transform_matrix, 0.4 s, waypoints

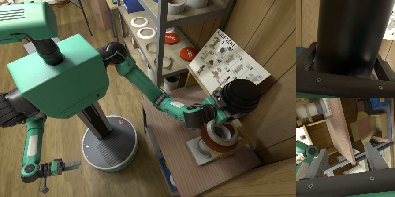R 287 -219 922, 38 81 -44, -22 -38 -90, 68. L 641 482 1256, 31 94 -11, -95 31 0, 99. Base. Camera 665 -17 1813, -43 35 -83, 65 76 -1
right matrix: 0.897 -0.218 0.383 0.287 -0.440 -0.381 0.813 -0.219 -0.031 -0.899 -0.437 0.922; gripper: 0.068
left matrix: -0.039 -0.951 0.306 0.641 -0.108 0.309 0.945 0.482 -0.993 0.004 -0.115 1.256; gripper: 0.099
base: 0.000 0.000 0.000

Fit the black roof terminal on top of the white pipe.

right matrix: 0.898 -0.217 0.384 0.287 -0.440 -0.380 0.814 -0.219 -0.031 -0.899 -0.436 0.922
left matrix: -0.041 -0.941 0.337 0.689 -0.139 0.339 0.930 0.453 -0.989 -0.008 -0.144 1.241; gripper: 0.089
